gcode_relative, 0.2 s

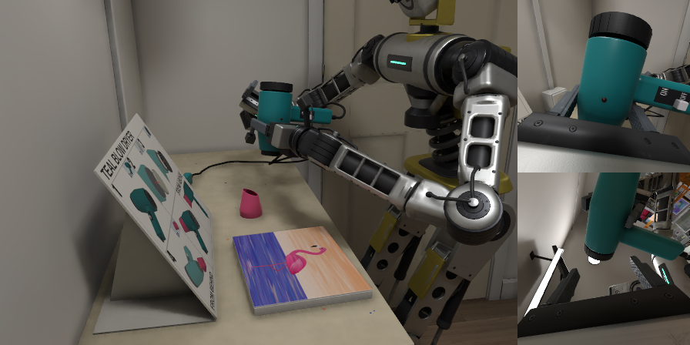R 397 -109 1071, -10 89 44, -81 19 -56, 92. L 420 -19 1018, 34 -94 9, -91 -35 -21, 77. Base. Camera 631 991 1248, -16 -93 -32, -98 19 -4

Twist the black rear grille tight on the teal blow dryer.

T1 G91 G1 X2.5 Y-4.7 Z2.4 A-2.1 B-13.0 C-0.2 S91.8
T2 G91 G1 X0.0 Y0.0 Z0.0 A0.0 B0.0 C0.0 S66.5
